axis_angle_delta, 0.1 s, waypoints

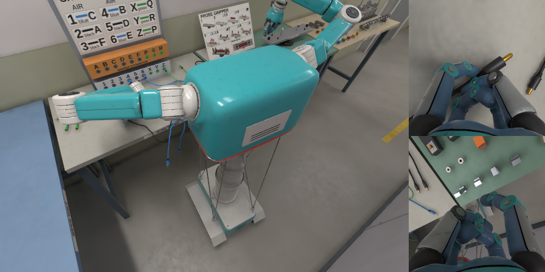R 400 -404 1118, 19 7 -98, -92 -33 -20, 0, tips 0 17 97, 15 0 123, 0 -16 71, -15 0 123. L 370 448 856, 22 49 -84, 34 77 54, 0, tips 0 -17 96, 5 0 118, 0 15 71, -4 0 118. Base. Camera -424 404 1597, 55 -29 -78, -45 -89 1

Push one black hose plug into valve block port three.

right position: 0.0 0.0 0.0; thumb: 0.0 0.6 -1.3; index: 0.0 0.0 0.0; middle: 0.0 -0.1 0.7; ring: 0.0 0.0 0.0
left position: 0.0 -0.1 -0.4; rotation: -0.30 -0.07 -0.95 0.1; thumb: 0.0 -0.7 -1.2; index: -1.1 0.0 -0.7; middle: 0.0 0.1 0.7; ring: 1.0 0.0 -0.7
base: 0.0 0.0 0.0
